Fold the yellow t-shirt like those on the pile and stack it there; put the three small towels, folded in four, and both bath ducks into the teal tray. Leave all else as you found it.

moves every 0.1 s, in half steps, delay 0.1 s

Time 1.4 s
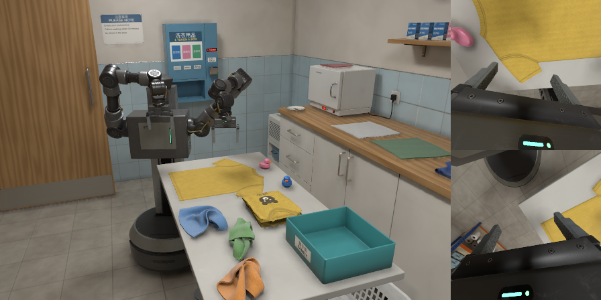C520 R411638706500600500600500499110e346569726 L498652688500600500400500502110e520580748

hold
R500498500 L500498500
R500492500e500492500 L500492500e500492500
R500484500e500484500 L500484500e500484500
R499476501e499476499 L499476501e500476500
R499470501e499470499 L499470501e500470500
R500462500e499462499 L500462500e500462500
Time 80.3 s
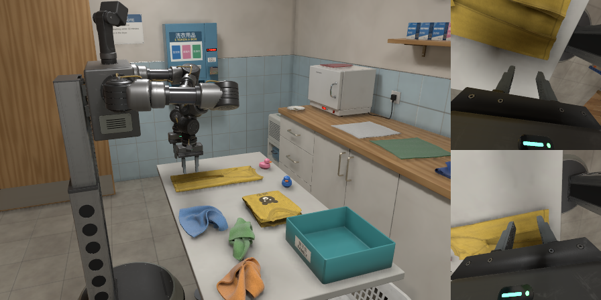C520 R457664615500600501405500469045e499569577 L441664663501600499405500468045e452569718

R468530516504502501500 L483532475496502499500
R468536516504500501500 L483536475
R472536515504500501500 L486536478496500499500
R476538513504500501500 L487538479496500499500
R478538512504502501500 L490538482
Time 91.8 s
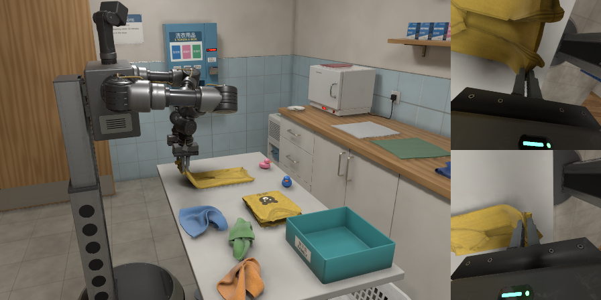C520 R452663623492599506405494469007e498573579 L442663655497599490405494470006e452572717

R560470519 L563470519496500504500
R564474520500500506500 L565474519496500504500
R568478522 L568478522497500503500
R571484522500500506500 L570484523497500503500
R572490523500500506500e504480496 L572490523497500503500e497484503
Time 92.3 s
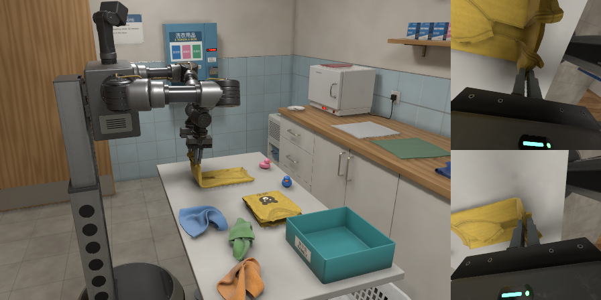C520 R467656628487599506405490469007e500566573 L456656660493599488405490470006e450565723

R572498523500500506500 L572498523499500504500e504488493
R574504524 L572504523499500504500e508490486
R572510523499500504500 L572510523497500503500
R571514522500500506500 L571514522497500503500
R565520522 L565522522496500504500
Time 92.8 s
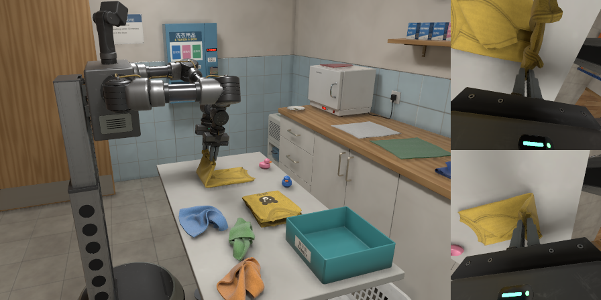C520 R484656633483598506406486469007e500564573 L474656665490598486405486471006e451562722

R563526519500500503500 L564526520
R560530519500500503500 L560530519497500503500
R553534518500500506500 L554532516497500503500
R548536516 L548536516497500503500
R544538515500500503500 L544538515499500501500
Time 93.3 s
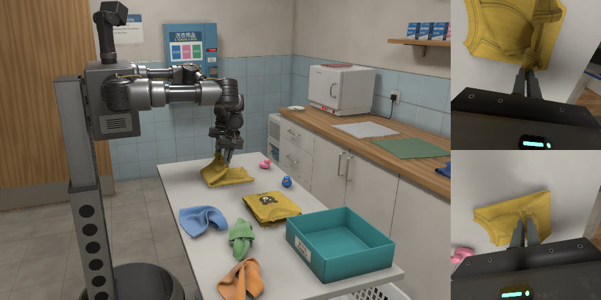C520 R499662638479598506407482469007e498568580 L489662670486597483406481471006e454567714

R540540514500500503500 L538540512499500501500
R534540511500500503500 L535540509500500503500
R528540508500500503500 L530538509499500504500
R524538507500500503500 L524538507
R520536505500500503500 L520536505499500501500
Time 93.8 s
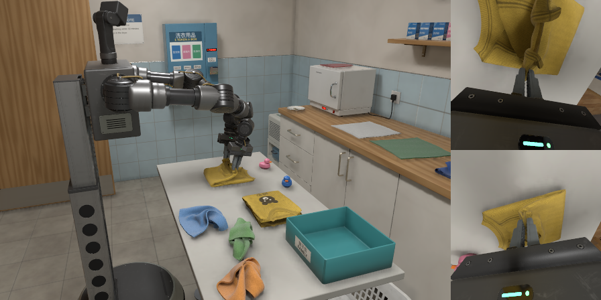C520 R509672641475597506408478469007e494575591 L498672673483597481407478472006e457575702

R517534505500500503500 L516536504499500501500
R513532504 L513532504
R510526504 L510528504499500501500
R504516501500500500500 L507516501
hold
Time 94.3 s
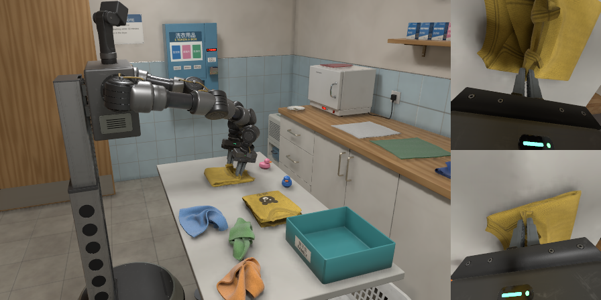C520 R512680642473596506408476469007e488583600 L502680674481596480407476472006e458584691

hold
hold
R504502501500502497500 L504502501501500496500
R511504503503502494500 L510504501501498493500
R517506503503500491500 L516506504504498490500
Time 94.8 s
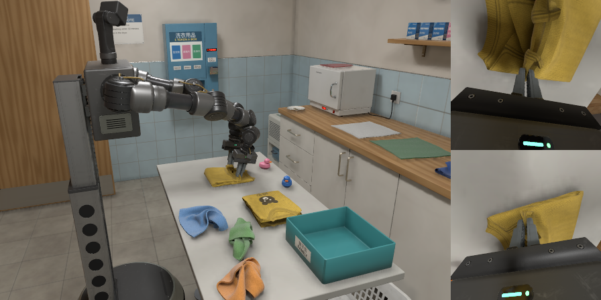C520 R513681642474596506408477469007e487584601 L503681674482596480407477472006e458585689

R517506503503500489500 L517506503504498490500
R517506503503500489500 L517506503504500490500
R516504501504502490508 L516504501504500490509
R516504504503502489500 L516504504505500489500
R517502505501502487524 L517500505505500489525
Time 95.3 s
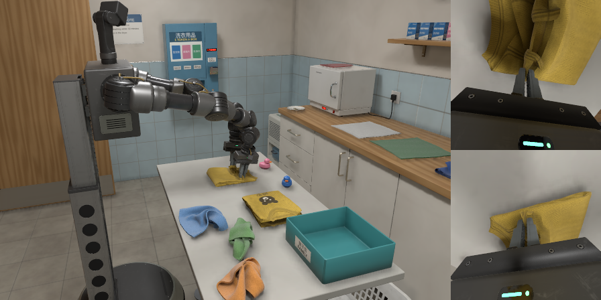C520 R517682643481598509406485469007e489584598 L507682675490598483405485471006e457584692

R518500507503500486500 L518500507507498487500
R518498507503500486517 L520498505507498487526
R517498505503500486500 L518498507507498487500
R518496507503502486500 L520498505507500487500
R524496507503502486500 L521498507505500489500
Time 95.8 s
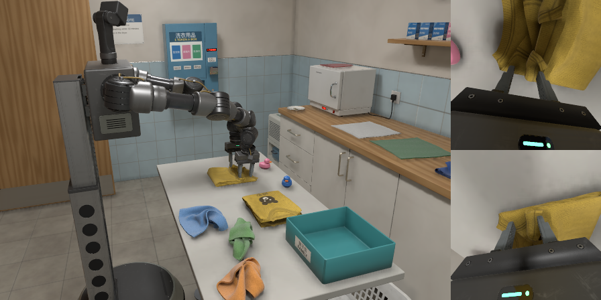C520 R521682644492599510405496469046e491583595 L511682676500599488405496470046e457583695

R527498510501500487500 L526498508505500489500
R530500509501500487500 L528498511505500489500
R527500510503500489500 L530498509505500489500
R528498508504500487500 L530498509505498489500
R527496507503500489500 L526496508504498490500
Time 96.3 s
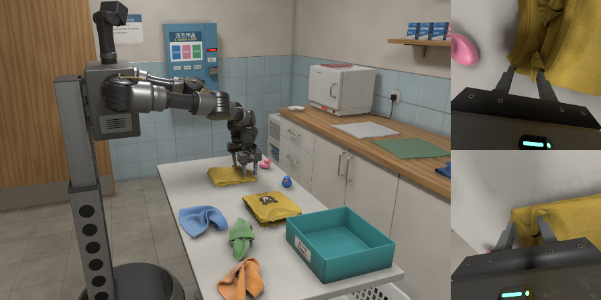C520 R527682646503599512405507470046e491583595 L517682678509599493405507470046e457583695

R513488504 L511490503
R499478501500500500500 L497480500500500500500
R486470497497500506500 L487470496499502504500
R482464493497500509503 L483462495499502507503
R479460493497500509500 L480458492497500509500
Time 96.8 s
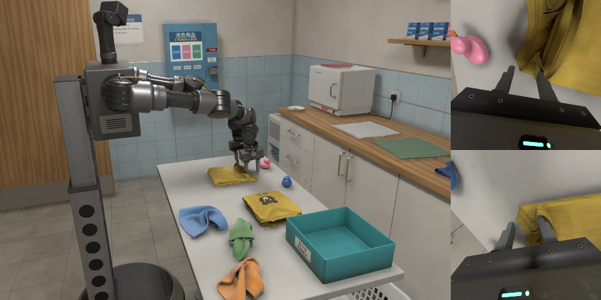C520 R530678647507599513405510470046e492580594 L519678679513599494405510469046e457581697

R480456492497500509500e511460486 L479458493497500509500
R479460493497500509500e508462491 L479460493497500509500e502462516
R482460493497500509500 L480460495497500509500
R483466495497500509500 L483464495497500509500
R486472495 L486472495
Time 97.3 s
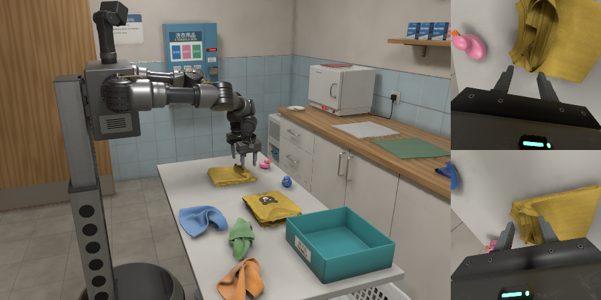C520 R525668645500599510405503470049e494572591 L515668677506600492405503469049e458572701

R491484497 L491484497499500504500
hold
hold
hold
R499500499
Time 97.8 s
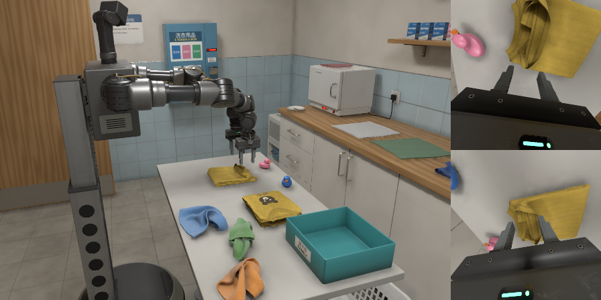C520 R523665645498599510405501470049e495569590 L513665676503600491405500469049e458569702

hold
hold
R487502499503500500495 L489502492497500497495
R475506500506500500487 L479506485494500494486
R463514498508500500500 L470512479493500493500
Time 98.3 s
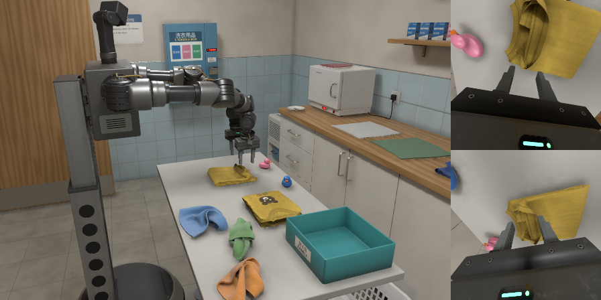C520 R522665645497599510405501470049e495569589 L512665676503600491405500469044e457569703

R459518496511500500479 L467516476493500493490
R459522496513500498500 L467522474491500492500
R460524498514500497489 L468526472490500490490
R465530499514500500500 L473530476489500492500
R469532500514500500500 L476532482490500490500
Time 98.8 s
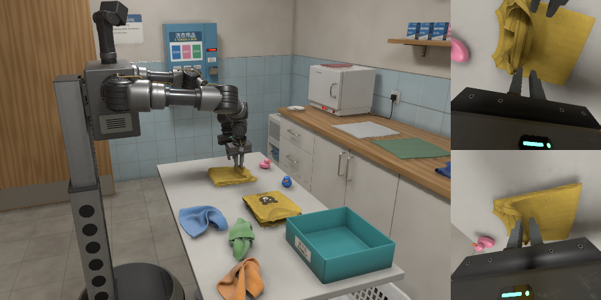C520 R512670644499598520405505470014e498573578 L504670670511598483405505469015e454573714

R476536502510500498500 L480536486493500493500
R482540502506500497500 L484540488497500494500
R486542500501500496500 L490542490500500497500e497526494
R492542500501500496497 L493542493501500496497e498524493
R494538500 L496540496e498524493
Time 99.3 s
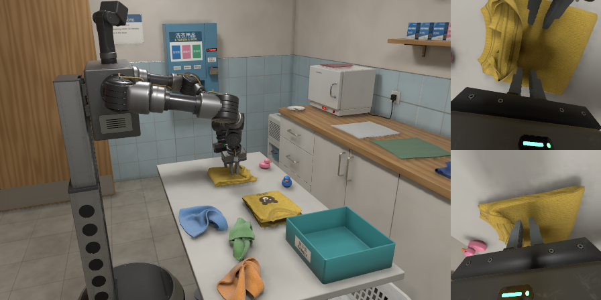C520 R507679644501597526405509471014e498581573 L500679667515597480405509469015e451580717

R497534500501500499510e494518506 L499534499500500497510e497524494
R501520501501500499510 L504520501500498497510
R507508504500502497520 L509506503501500499520
R510500504 L510500504
R513500504500500500520 L511498503500500500520
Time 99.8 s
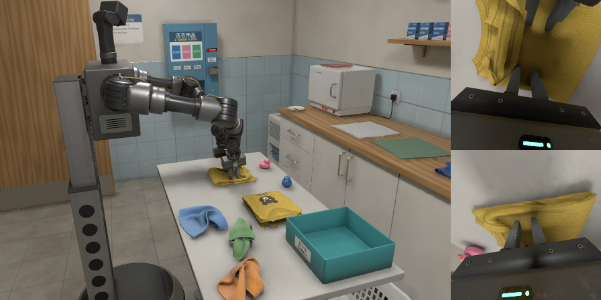C520 R508685645503596526405511471022e497585575 L501685667517597480406510469022e451584716

R516500504 L514500505
R513500504500500500516 L514500505500500500511
R511500503 L513500504500500500500
R511500503500500500511 L510500504500500500510
R513500504 L513500504
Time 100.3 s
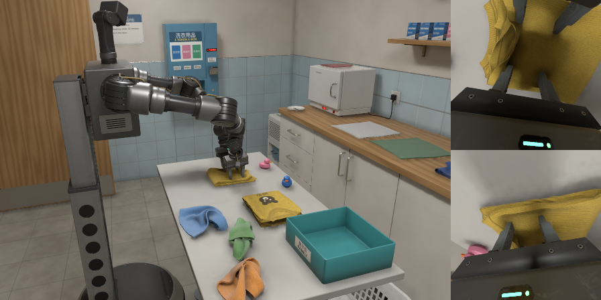C520 R511684646503596526405510471058e497584576 L504684668517597480406510469059e451584714

R513500504500500500510 L513500504500500500510
R514500505 L514500505
R513500504500500500510 L513500504500500500510
R513500504 L513500504
R511502503500500500510 L511500503500500500510
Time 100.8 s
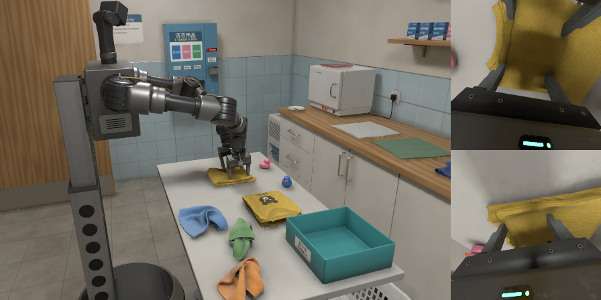C520 R514684647502596526405510471082e496584578 L507684669517597480406510468082e452584713

R513500504 L513500504
R513500504499500499510 L513500504501500499510
R513500504 L513500504
R513500504 L513498504
R513490501500500500500 L510488507501500501500
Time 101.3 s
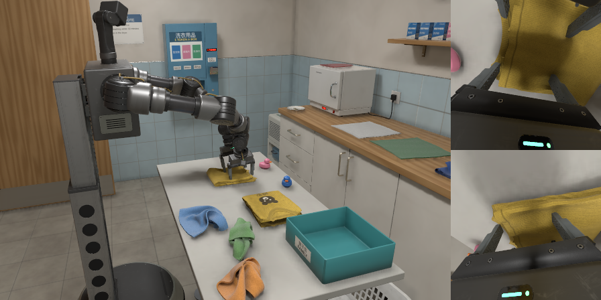C520 R517684648502597526405510471102e496584580 L510684669517597480406510469102e453584711

R513478498496500501500 L509476508501500504500
R514466497494500503500 L510466510503500506500
R513458496493498504500 L509460511503500508500
R514454494493498504500 L509454514504500507500
R517452494490500504500 L510452515504502510500
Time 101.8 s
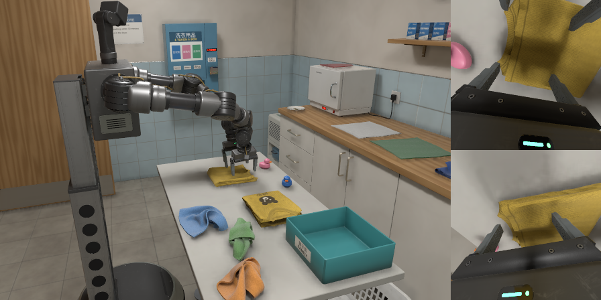C520 R519678647500597523405507470102e496580582 L512678671513597482405507469102e454580709

R517452494490500504500 L509452514504502510500
R515456496490500504500 L509456514504500510500
R514460494493500504500 L507460513504500507500
R510468496494500503500 L506468508503500506500
R506480497496500501500 L504480504501500504500
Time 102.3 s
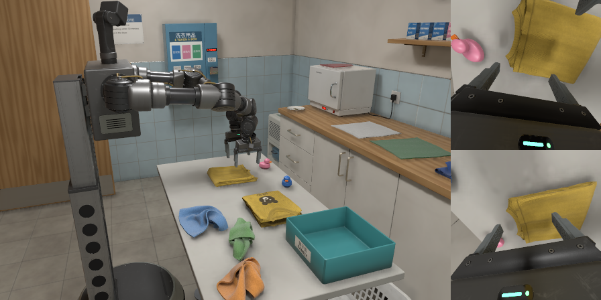C520 R523666646496599516405501470102e496573587 L514666675506599486405501470102e457573705

hold
L500500500
hold
hold
L497500500
R496500499 L494500497 B502500500
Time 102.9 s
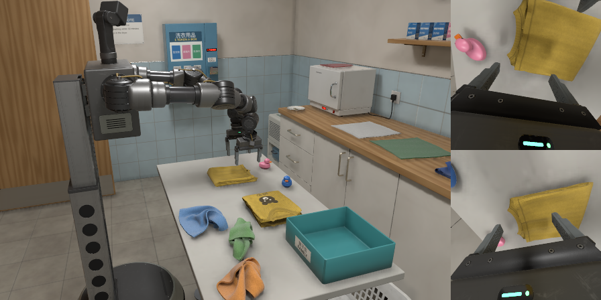C520 R524665645496599514405500470102e496571588 L515665676504599486405500469102e457571703

R489500497 L490500496 B505500500
R484500496 L486500495 B508500500
R482500493 L482502496e497488520 B510500500
R477500492e508488483 L477500495e493488524 B512500500
R473500490e508490480 L473500490 B513500500
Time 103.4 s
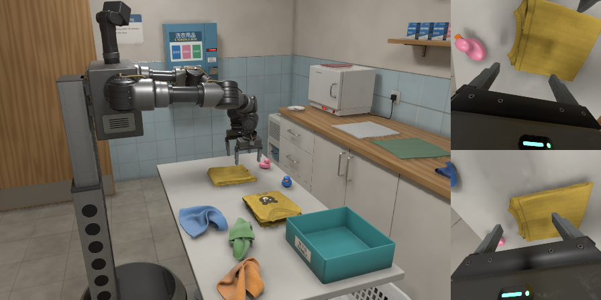C520 R524665646496599514405500470102e499571587 L515665676504599486405500469102e459570707

R470500491 L470498491 B514500500
R469500489 L467500488 B515500500
R467500488 L469500489 B516500500
R467500488 L469500489 B516500500
R467500488 L469500489 B516500500
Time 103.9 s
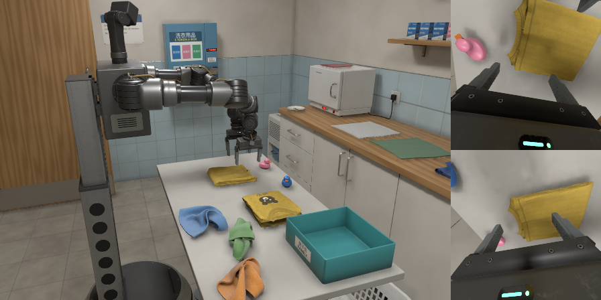C520 R524665646496599514405500470102e508569583 L515665676505599486405500469102e464569715

R469500489 L467500491 B515500500
R472500492 L472500492 B513500500
R476500493 L474500492 B512500500
R482498493 L480498492 B510500500
R484500493 L484500493 B507500500
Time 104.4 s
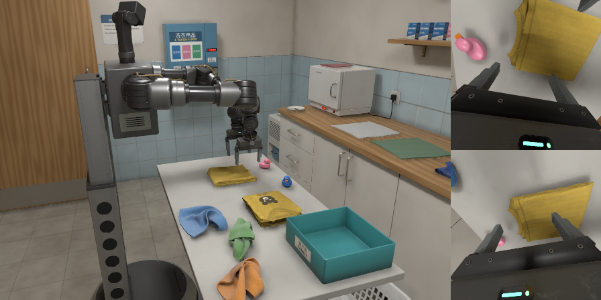C520 R524665646496599514405500470102e516569582 L515665676505599486405500469102e470569722

R489500495 L489498495 B505500500
hold
R497498500
hold
hold
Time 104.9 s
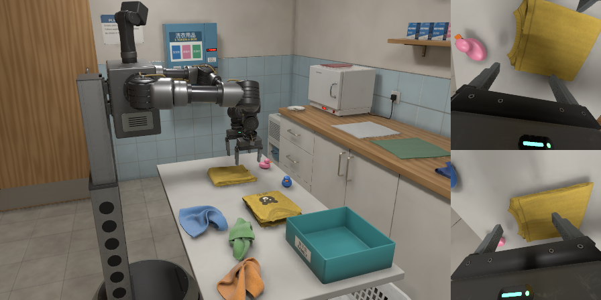C520 R524665645496599514405500470102e518570581 L515665675504599486405500469102e472569723

hold
R504506501499500501494 L503506500500500503494
R507512501499500504485 L507512501500500503485
R509518503497500506500 L509518503499500504500
R511520503497500506476 L511520503499500507489
R511524503497498506500 L511524503499502507500
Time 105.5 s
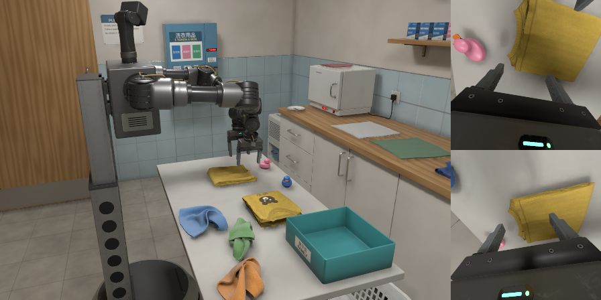C520 R525667646494599513405498470087e518571583 L516667676503599486405498469087e472571722

R511526503497498506488 L510528501499502507488
R509528503496498507500 L509530503499500507500
R509530503496500507488 L509530503500500508488
R507532501496500507500 L507530501500500508500
R506532500496500507496 L504532501500500508495
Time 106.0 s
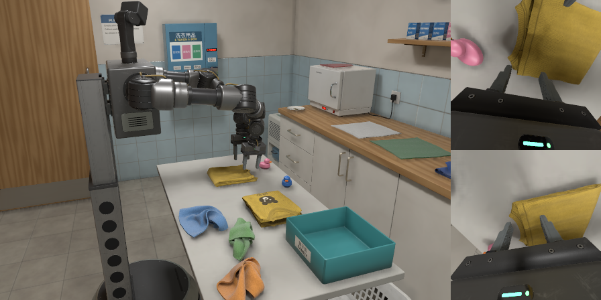C520 R528673646488599510405491469051e516575589 L518673676496599485405491470051e474575715

R503530500497500506500 L503532500499500507500
R500532500497500503500 L500532500
R499530501499500501500 L499530501
R500530500 L499530499
R499528499 L500528500500500500500
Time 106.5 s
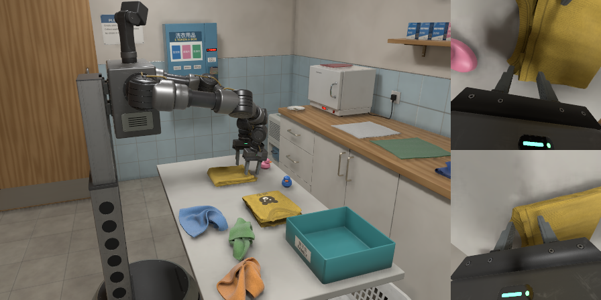C520 R528681646483598508406486469047e513581595 L519681677491598484405486470046e475581708

R500526500 L501526499
R500522500 L500522500
R500518500 L500518500
R500510500 L500510500
R500506500
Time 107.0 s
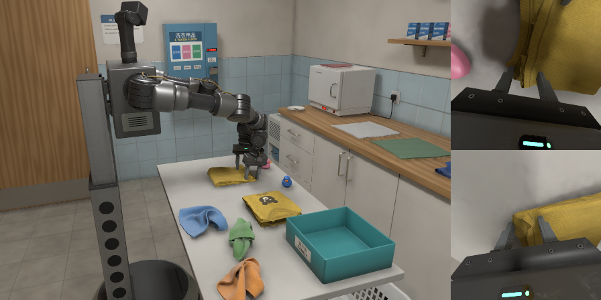C520 R528687646483598508406486469047e511586597 L519687677491598484405486470047e475586705

hold
L500504500
hold
hold
R497506500500500503500 L497506500500500503500
R496506499500500503494 L496506499500500503495
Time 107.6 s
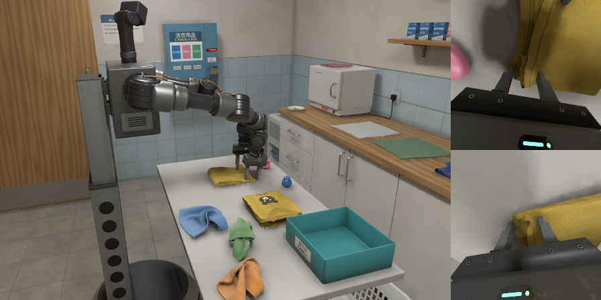C520 R528687646484598508406487469047e511586597 L519687676491598484405487470047e475586705

R494506497499500504500 L494506497499500504500
R494508497499498504490 L493506499499500504490
R493508499499498504500 L493506499497502506500
R493506499499500504496 L493506499497502506497
R491506497497500506500 L493506499497500506500
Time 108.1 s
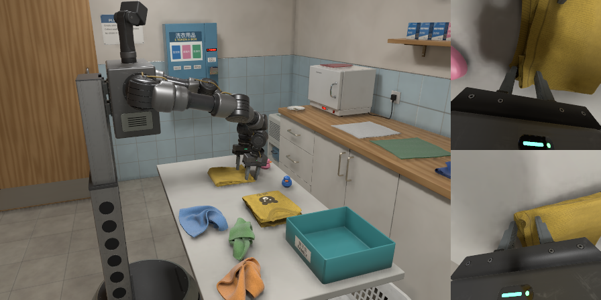C520 R528687646481598507406484469038e511586598 L518687676489598484406484471037e475587703

R494506497497500506495 L493506499500500506495
R493506499499500507500 L493506499499500507500
R494506497499500507496 L493506499499500507496
R493506496497500509500 L491506497497500509500
R493506496496498510495 L491506497497502509495
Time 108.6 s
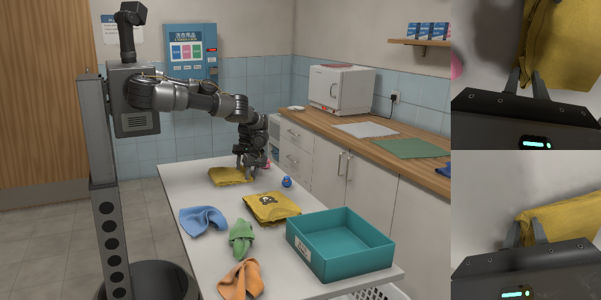C520 R526687646477597506407480469026e510587600 L517687676484597482406479471026e475587700

R491506497495498511500 L492506500497502511500
R493508496495498511495 L492506500496500513495
R491510494495500514500 L490508499496500516500
R493506496495500514495 L493506499495500514495
L494506497
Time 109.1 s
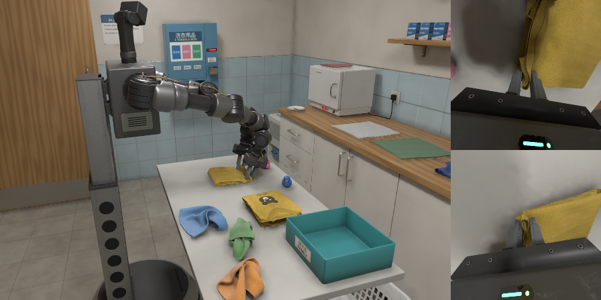C520 R525687645468595503410471469018e505589608 L515687676476595479409471472017e475590691

R497506500499500504493 L499506499499502504493
R497506500499500501493 L499506499500502503493
R499508499500500500495 L500506500501500501495
R500508500500500500495 L500506500500500500495
R500508500 L499506501500500500500
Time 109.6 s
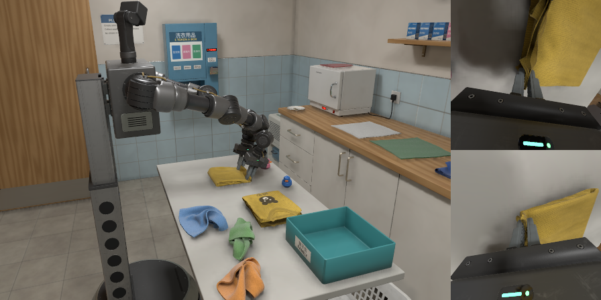C520 R524686645464593501411466470008e502591612 L515687675471593478410466473008e475593686

hold
hold
hold
R499500499 L499496501501500499500
R496488499500500497500 L497486500
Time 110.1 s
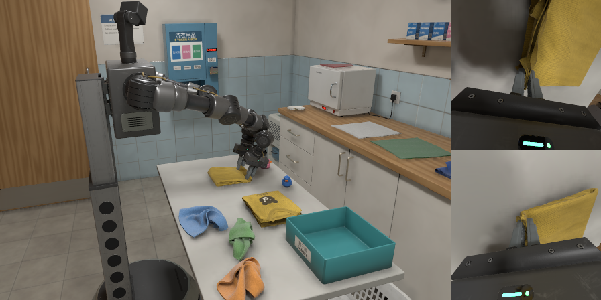C520 R524686645464593501411466470007e502591611 L515687675472593478410466473008e475592687

R494476497501500496500 L496474499501500496500
R494466497503500494500 L491466497501500496500
R493458496501500493500 L490456499503500494500
R489454497503500491500 L489452497503500491500
R487452496503500491500 L487452496503500491500
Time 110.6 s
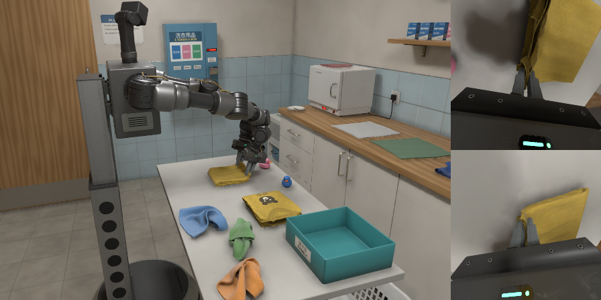C520 R523680645469595502409471470007e509585602 L513680675475595480408471473008e476585698

R486452495504500490500 L484452496503498489500e488476578
R483452495504500490500 L483454495503498489500
R480454492504500490500 L483452495503500489500e488470558
R479456493504502490500 L480454495503500489500e494460547
R477460492504502490500 L479458493504500490500e491464538
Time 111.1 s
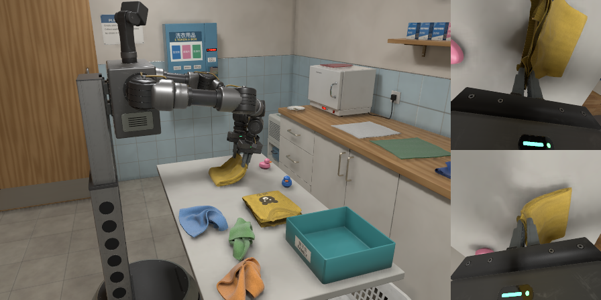C520 R519668643477597506407480469007e516577588 L510668674485597482406480471008e473578716

R479462493504500490500 L476464493503500491500e488472536
R479466493503500491500 L477466492503500491500
R480470492501500493500 L480472495503500491500
R484476493501500493500 L483476495503500494500
R490484496
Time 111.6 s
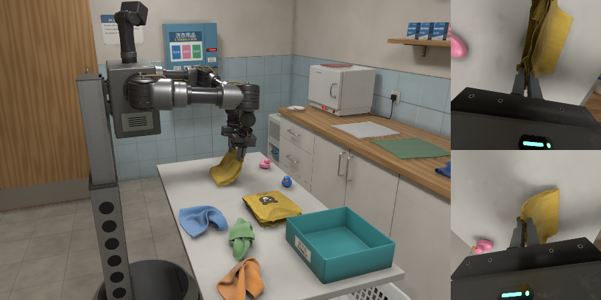C520 R514660642485599508406488469007e519572580 L505660672493599485405489471007e471571724

L496494499
L499500499500500500500
hold
hold
hold
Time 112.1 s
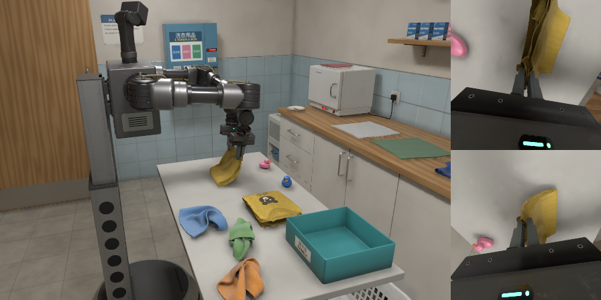C520 R513658641486599509405490469007e519570578 L504658672494599485405489470007e471570725

hold
hold
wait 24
R489488497501500499500 L491488497500500497500
R480474495501500496500e504472490 L483474495501500496500e495476511
R474460492501500493500e504452487 L476462493501500493500e499456513
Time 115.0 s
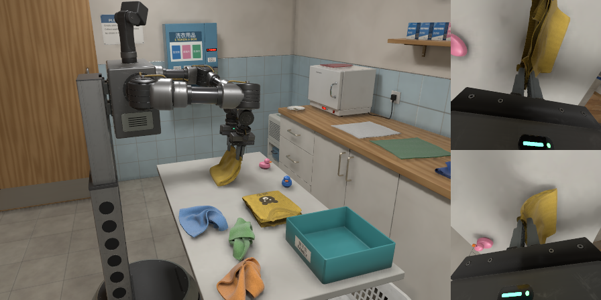C520 R513658641486599509405490469007e519570578 L504658672494599485405489471007e470570726

R473454490501500493500e503450489 L473456493504498493500e496454510
R476452490501500493500e501458487 L476452493503498491500e495460511
R480450492504500493500 L479450493503500491500e493462513
R489444497503500491500 L487444496503500491500e493448510
R494442497501498493500e497444494 L491442497503498494500e494436503
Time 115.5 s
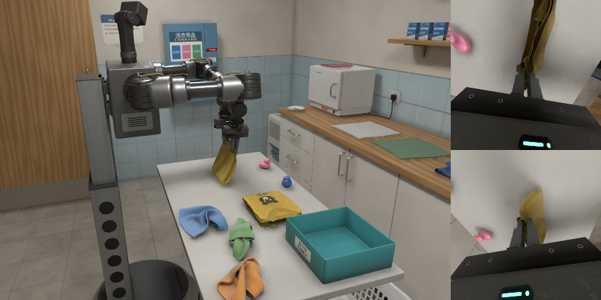C520 R507647640493599511405496469006e520560575 L498647670501599487405497470007e469560729

R501434504501492496500e493428502 L494432500501490496500e492432500
R510428507501486499500e490428502 L496424501501486499500
R517428511500482500500e490440502 L499426504500482500500
R524432515500480500500e489450506 L502432507500480500500e484434499
R527446518500478500500 L503446508500476500500e486442497
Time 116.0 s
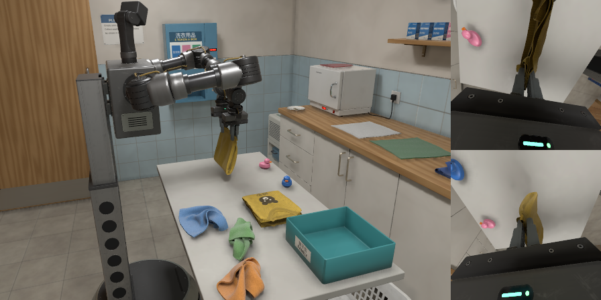C520 R508632640495599512408500462006e518546574 L496631670505599489408500462007e467546730

R529458522501476499500 L503458508500474500500e487458502
R530468524501472496500 L503468508499472501500e492478503
R533472526503470494500 L506474508500472500500
R534472528503470494500 L506474508500470500500
R532474528503472497500 L507472507500470500500
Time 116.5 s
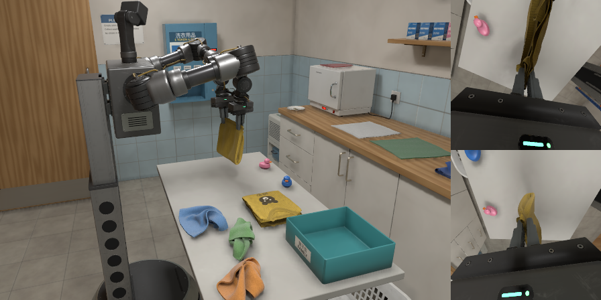C520 R515621646495599512418502443006e516538578 L497621672507599490418500443007e464536730

R532472528503472497500 L506472506501470501500e491472497
R529472528504470496500 L507472507501470501500e490462490
R529474528504470496500 L509474506500470500500e490464490
R529476528504472496500 L509476503500470500500
R529478531504472496500 L507480504500472500500
